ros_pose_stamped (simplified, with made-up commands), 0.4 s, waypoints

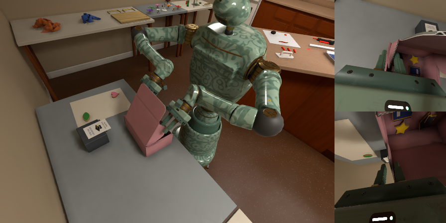R 536 -112 172, 77 -1 -64, -1 100 -3, 22. L 544 114 170, 77 -2 -64, -4 -100 -1, 22. Base. Camera 835 439 755, -46 -50 -73, -79 61 8
right_pose: {position: {x: 0.5363, y: -0.1119, z: 0.1715}, orientation: {x: -0.008, y: 0.906, z: -0.011, w: 0.423}}
right_gripper: {position: 0.0220}
left_pose: {position: {x: 0.5435, y: 0.1143, z: 0.1696}, orientation: {x: 0.906, y: -0.021, z: 0.424, w: 0.002}}
left_gripper: {position: 0.0220}
base: {forward: 0.0000, left: 0.0000, turn_left: 0.000}

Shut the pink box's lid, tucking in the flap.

right_pose: {position: {x: 0.5074, y: -0.0995, z: 0.1975}, orientation: {x: -0.092, y: 0.903, z: -0.017, w: 0.419}}
left_pose: {position: {x: 0.5244, y: 0.1272, z: 0.1873}, orientation: {x: 0.916, y: -0.017, z: 0.401, w: 0.025}}
base: {forward: 0.0000, left: 0.0001, turn_left: 0.000}
